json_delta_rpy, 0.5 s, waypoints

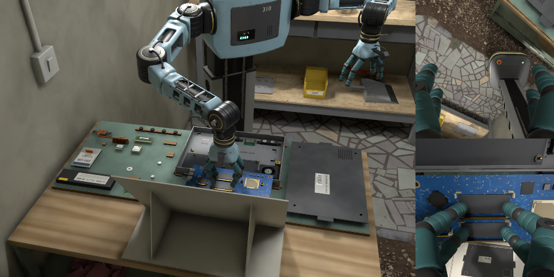R 563 -309 82, 1 -1 -100, 56 83 0, 43, tips 19 -29 131, 19 29 131, -19 29 131, -19 -29 131. L 415 269 219, 0 0 -100, 0 -100 0, 112, tips 19 66 131, 19 -66 131, -19 -66 131, -19 66 131. Base. Camera 1407 -665 925, -75 27 -60, 36 93 -3

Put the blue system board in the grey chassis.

{"right": {"position": {"x": -102.1, "y": 14.9, "z": 6.3}, "rotation": {"roll": 0.1, "pitch": 0.4, "yaw": 0.0}, "grip": 0.25, "thumb": {"thumb_x": 0.0, "thumb_y": 14.9, "thumb_z": -3.7}, "index": {"index_x": 0.0, "index_y": -22.0, "index_z": -6.0}, "middle": {"middle_x": 0.0, "middle_y": -22.0, "middle_z": -6.0}, "ring": {"ring_x": 0.0, "ring_y": 20.8, "ring_z": -5.9}}, "left": {"position": {"x": 0.1, "y": -0.1, "z": 0.0}, "rotation": {"roll": 0.0, "pitch": -0.1, "yaw": 0.0}}}
